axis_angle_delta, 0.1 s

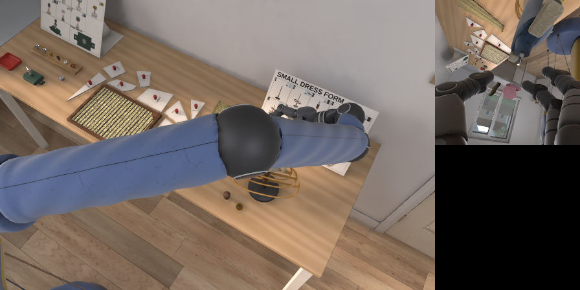R 221 -988 1147, 47 61 -64, -88 41 -26, 68, tips 0 -36 176, 15 71 178, -15 38 178. Base. Camera -326 -639 2087, 50 -17 -85, -32 -95 0

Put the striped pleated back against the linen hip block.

position: 0.2 0.1 -0.1; rotation: -0.08 0.51 -0.86 5.2; gripper: 6.8; thumb: 0.0 0.0 0.0; index: 0.0 0.0 0.0; middle: 0.0 0.0 0.0
base: 0.0 0.0 0.0
